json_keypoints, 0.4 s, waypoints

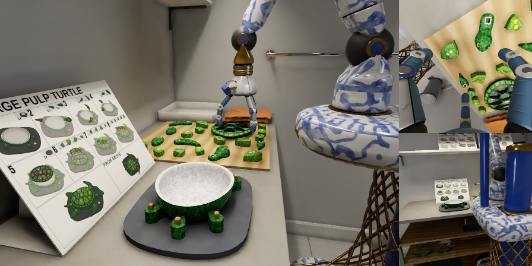R 393 -3 927, -1 -1 -100, 54 -84 0, 123, tips 0 -69 147, 60 35 147, -60 35 147. Base. Camera 332 846 1149, 22 -93 -29, -97 -23 -1
{"arm": {"points": [393.7, -1.8, 1046.8, 354.0, 57.4, 926.8, 431.6, -62.5, 926.9], "thumb": [0.0, -69.4, 146.9], "index": [60.1, 34.7, 147.0], "middle": [-60.1, 34.7, 147.0]}, "base": [0.0, 0.0, 0.000]}

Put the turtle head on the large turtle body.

{"arm": {"points": [408.4, -3.0, 1044.0, 375.1, 45.5, 924.0, 439.8, -52.7, 924.0], "thumb": [0.0, -59.5, 147.0], "index": [45.9, 26.7, 147.0], "middle": [-45.9, 26.7, 147.0]}, "base": [-0.1, 0.0, 0.000]}
